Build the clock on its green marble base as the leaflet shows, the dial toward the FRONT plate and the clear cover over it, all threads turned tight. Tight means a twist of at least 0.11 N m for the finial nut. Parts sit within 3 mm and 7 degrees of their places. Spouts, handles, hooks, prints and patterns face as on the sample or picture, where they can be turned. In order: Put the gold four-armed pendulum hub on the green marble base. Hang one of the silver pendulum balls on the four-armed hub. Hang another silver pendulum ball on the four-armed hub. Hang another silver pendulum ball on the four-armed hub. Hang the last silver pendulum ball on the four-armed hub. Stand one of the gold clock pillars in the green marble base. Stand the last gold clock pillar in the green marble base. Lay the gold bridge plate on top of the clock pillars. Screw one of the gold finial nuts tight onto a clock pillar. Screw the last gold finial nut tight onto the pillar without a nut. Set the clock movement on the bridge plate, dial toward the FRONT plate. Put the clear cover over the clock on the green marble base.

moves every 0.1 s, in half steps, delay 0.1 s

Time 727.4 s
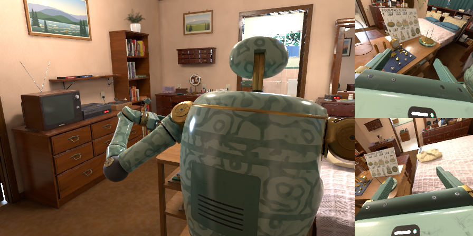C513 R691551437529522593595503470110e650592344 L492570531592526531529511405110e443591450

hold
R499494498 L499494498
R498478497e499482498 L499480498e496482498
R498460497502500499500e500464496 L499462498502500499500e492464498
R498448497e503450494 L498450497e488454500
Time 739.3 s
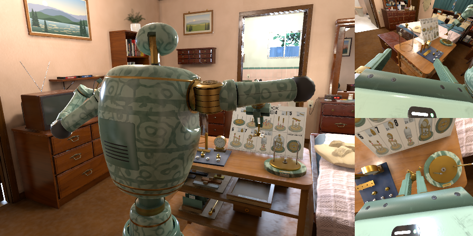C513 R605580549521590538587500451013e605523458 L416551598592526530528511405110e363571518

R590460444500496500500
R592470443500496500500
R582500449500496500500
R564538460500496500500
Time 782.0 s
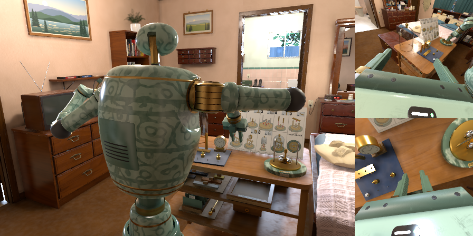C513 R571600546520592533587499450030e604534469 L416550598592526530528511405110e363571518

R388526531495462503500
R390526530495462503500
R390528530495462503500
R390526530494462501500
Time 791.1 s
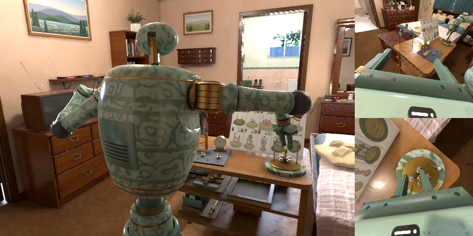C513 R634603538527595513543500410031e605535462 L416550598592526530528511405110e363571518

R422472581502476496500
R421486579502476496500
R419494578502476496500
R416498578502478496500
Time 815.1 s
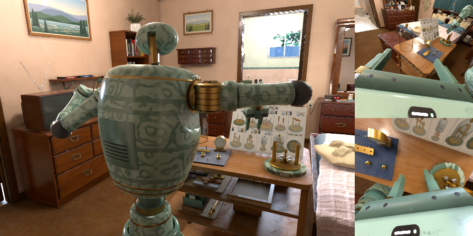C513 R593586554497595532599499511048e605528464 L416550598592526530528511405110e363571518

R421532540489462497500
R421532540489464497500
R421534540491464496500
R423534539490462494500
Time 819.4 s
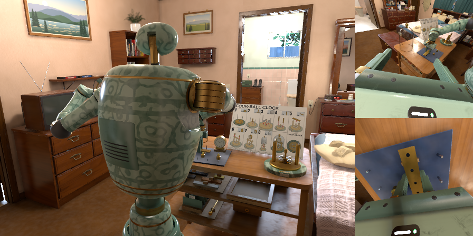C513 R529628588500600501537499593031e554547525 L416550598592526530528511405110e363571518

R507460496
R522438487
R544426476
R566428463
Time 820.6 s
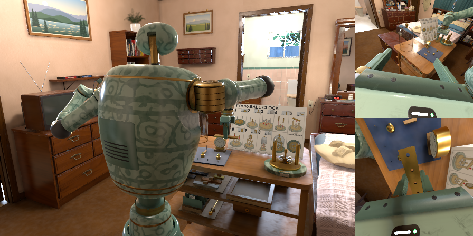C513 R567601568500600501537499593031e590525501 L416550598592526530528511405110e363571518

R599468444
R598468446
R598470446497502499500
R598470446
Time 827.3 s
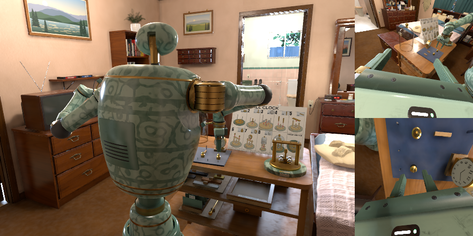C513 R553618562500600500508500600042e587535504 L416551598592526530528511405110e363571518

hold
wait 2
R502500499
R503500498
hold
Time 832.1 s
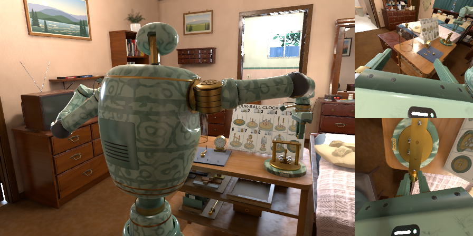C513 R644591526500600500508500600021e604521467 L416550598592526530528511405110e363571518

R497502499
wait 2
R500500500
R498502501
R498506501
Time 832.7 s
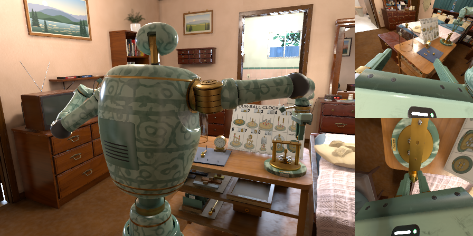C513 R644591526501600500508500600021e604521467 L416550598592526530528511405110e363571518

R499508498
R499510498
R500510500
R500510500
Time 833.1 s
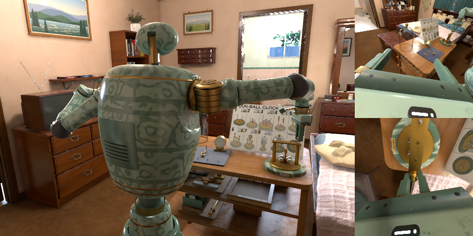C513 R643593526501600500508500600021e604522467 L416550598592526530528511405110e363571518

R500510500
R499508498
hold
hold
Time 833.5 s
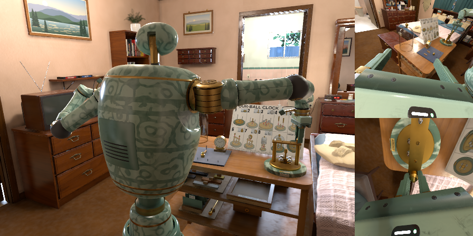C513 R643595526501600500508500600021e604523467 L416550598592526530528511405110e363571518

R500504500500546500500
R500502500500592500500
R500500500500614500500
R500500500500616500500
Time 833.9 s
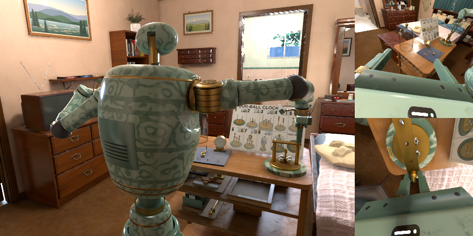C513 R643595526501600500547500588021e604523467 L416550598592526530528511405110e363571518

R500498500500618500500e499498498
R500498500500618500500
R500498500500616500500
R500498500500616500500
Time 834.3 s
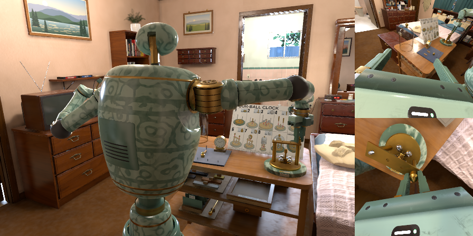C513 R643595526500600500597500525021e604524467 L416550598592526530528511405110e363571518

R500498500500616500500
R500498500500616500500
R500498500500616500500
R500498500500618500500
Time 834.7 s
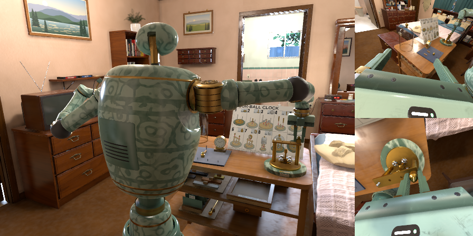C513 R643595526500600500583500445021e604525467 L416550598592526530528511405110e363571518

R500498500500616500500
R500498500500616500500e500498500
R500498500500616500500
R500498500500616500500
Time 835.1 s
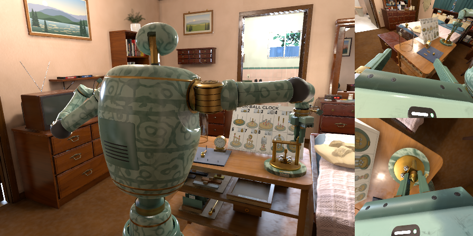C513 R643595526500600501516501401021e605525466 L416550598592526530528511405110e363571518

R500498500500616500500
R500498500500618500500
R500498500500618500500
R500498500500612500500
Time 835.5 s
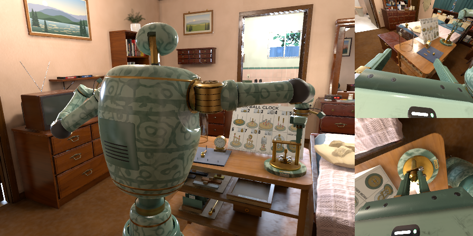C513 R643595526500600501437501422021e605526466 L416550598592526530528511405110e363571518

R500498500500586500500
R500498500500558500500
R500498500500542500500
R499498498500538500500
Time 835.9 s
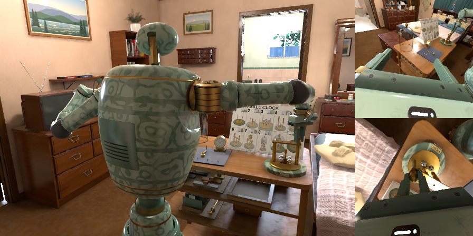C513 R643595526500600500405501467021e605527466 L416550598592526530528511405110e363571518

R499498498500538500500
R499498498500542500500
R500498500500568500500
R500498500500598500500
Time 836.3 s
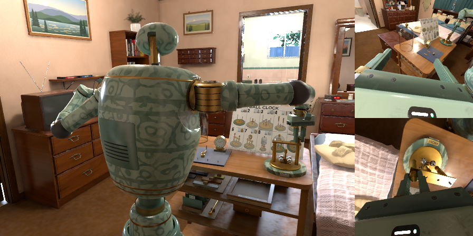C513 R643595526501600501400501497021e605528465 L416550598592526530528511405110e363571518

R500498500500612500500
R499498498500608500500e501498502
R499498498500570500500
hold
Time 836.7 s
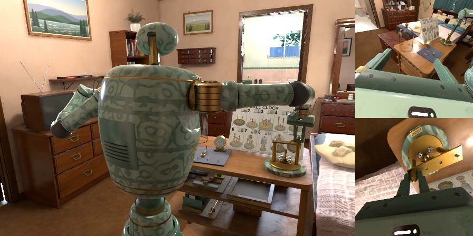C513 R643595526501600500425500566021e605529465 L416550598592526530528511405110e363571518

hold
R499498498500500500500
hold
R500498500500494500511
R500498500500454500500
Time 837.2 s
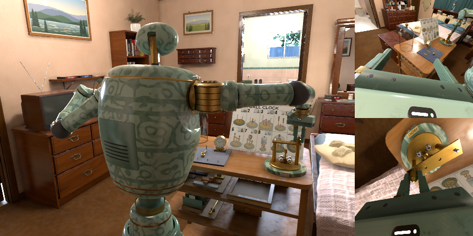C513 R643595526501600500428500569023e605528465 L416550598592526530528511405110e363571518

R500498500500412500500
R498500501500388500500
R498500501500384500500
R499500498500384500500
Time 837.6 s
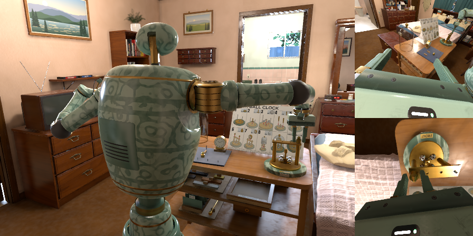C513 R643595526500600501401500515032e605528466 L416550598592526530528511405110e363571518

R500498500500384500500
R500498500500384500500
R500498500500384500500
R501500497500382500500
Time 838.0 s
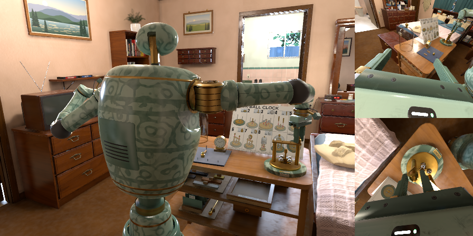C513 R643595526500600500422500437032e605527466 L416550598592526530528511405110e363571518

R499500498500384500500
R500500500500384500500
R500498500500384500500
R500498500500384500500
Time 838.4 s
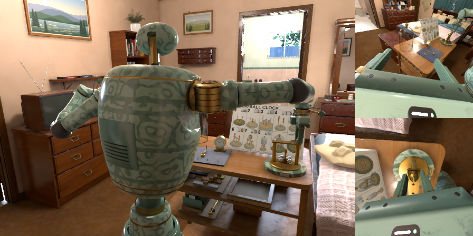C513 R643595526500600500495500400032e605526466 L416550598592526530528511405110e363571518

R499498498500384500500
R500500500500384500500
R500500500500384500500
R500498500500384500500
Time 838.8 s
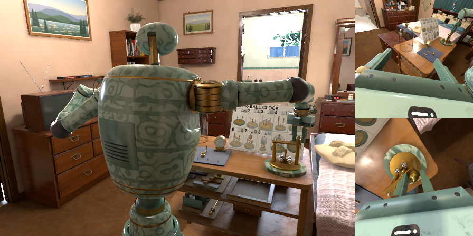C513 R643595526500600500570500429032e604525467 L416550598592526530528511405110e363571518

R499498498501384502500
R500498500501382502500e498492501
R500500500500384500500
R500500500500384500500
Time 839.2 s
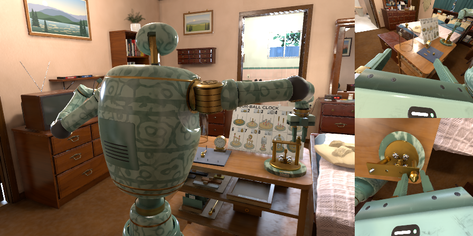C513 R643595526500600500600500504032e604524467 L416550598592526530528511405110e363571518

R500498500500384500500
R500498500501384502500
R499500498501384502500
R499500498500384500500
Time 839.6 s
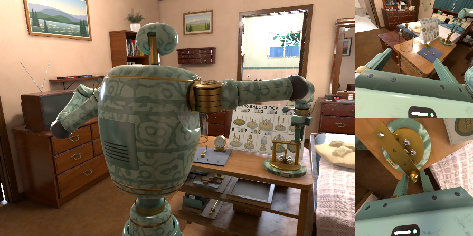C513 R643595526500600500564500576032e604524467 L416550598592526530528511405110e363571518

R500498500500384500500
R500498500500384500500
R499500498500392500500
R499500498500430500500
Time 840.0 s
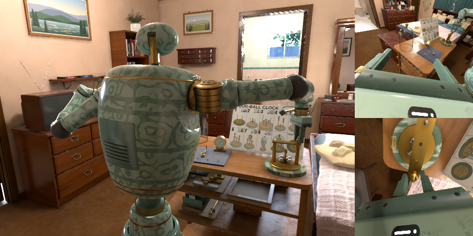C513 R643595526500600500488500599032e604523467 L416550598592526530528511405110e363571518

R500500500500472500500
hold
hold
R500498500500546500468
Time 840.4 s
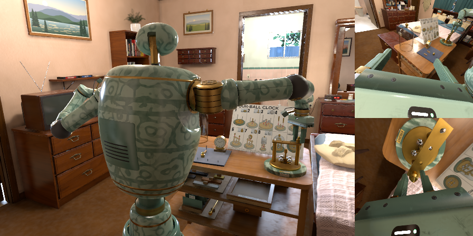C513 R643595526501600500467500594032e604523467 L416550598592526530528511405110e363571518

R499498498500592500500
R499500498500614500500e500498500
R498500501500616500500
R498500501500616500500
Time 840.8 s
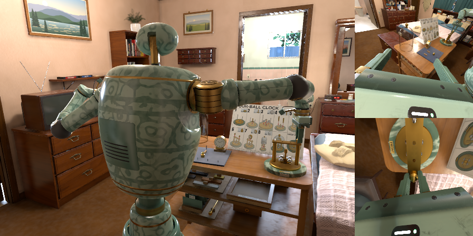C513 R643595526500600500528500596021e604523467 L416550598592526530528511405110e363571518

R498500501500618500500
R498500501500618500500
R498500501500616500500
R500500500500616500500
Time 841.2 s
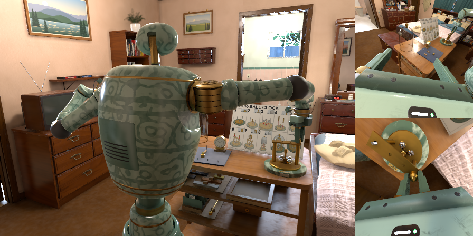C513 R643595526500600500590500544021e604524467 L416550598592526530528511405110e363571518

R500500500500616500500
R500500500500616500500
R500500500500616500500
R500500500500616500500
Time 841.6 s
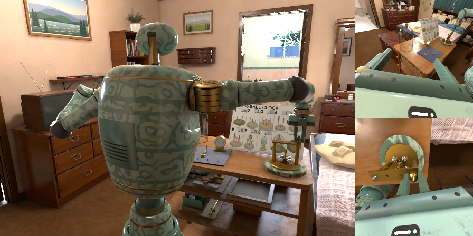C513 R643595526500600500593500463021e604525467 L416550598592526530528511405110e363571518

R500500500500616500500
R500500500500616500500e500498500
R500500500500616500500
R500500500498618501500
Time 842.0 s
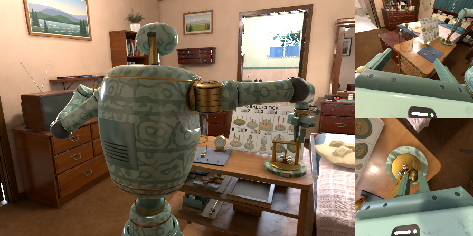C513 R643595526500600501536501407021e605525466 L416550598592526530528511405110e363571518

R500500500498618501500
R500500500500616500500
R500500500500616500500
R500500500498616501500
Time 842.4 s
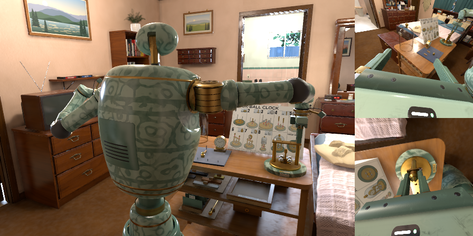C513 R643595526500600501446501416021e605526466 L416550598592526530528511405110e363571518

R500500500498612501500
R500500500500586500500
R500500500500556500500
R500500500498542501500
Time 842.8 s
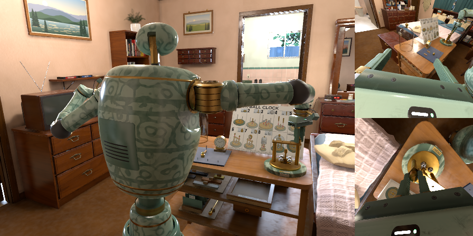C513 R643595526500600501408501460021e605527466 L416550598592526530528511405110e363571518

R500500500500538500500
R500500500500538500500
R500500500500544500500
R500500500500570500500
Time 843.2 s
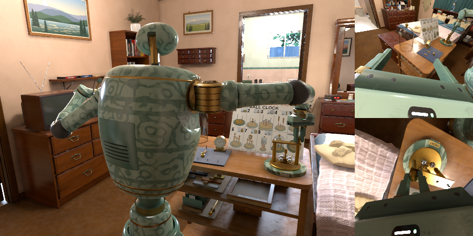C513 R643595526501600500400501492021e605528466 L416550598592526530528511405110e363571518

R499500498500592500500
R499500498500582500500
R499500498500556500500
R499500498500542500500
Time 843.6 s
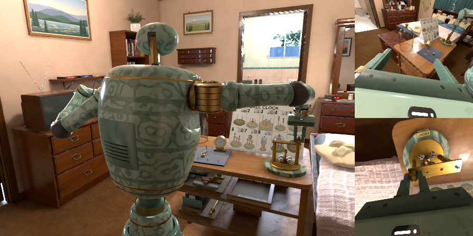C513 R643595526501600500409500541021e605529465 L416550598592526530528511405110e363571518

R500500500500538500500e499494503
R500500500500538500500
R499500498500536500500
R499500498500524500500
